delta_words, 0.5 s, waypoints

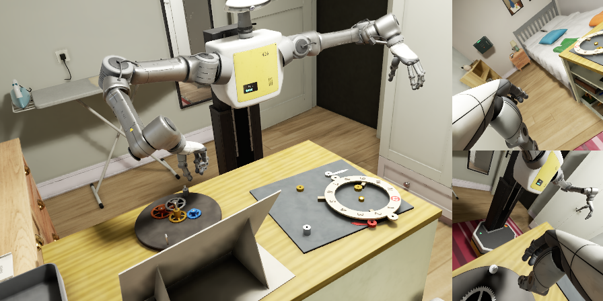R -179 644 1051, 0 100 0, 64 0 77, 29, tips 15 28 134, 26 73 135, 7 73 135, -11 43 71. L 635 551 1429, 0 100 0, -49 0 87, 104, tips 9 10 133, 25 -112 135, 7 -113 135, -11 -113 131. Base. Camera 762, -5 48 88, 99 11 0

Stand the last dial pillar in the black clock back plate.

R right 52 up 1 near 35 ccw 34 tipleft 1 open 1t500500500i500500500m500500500r500501500 L right 0 B500500500
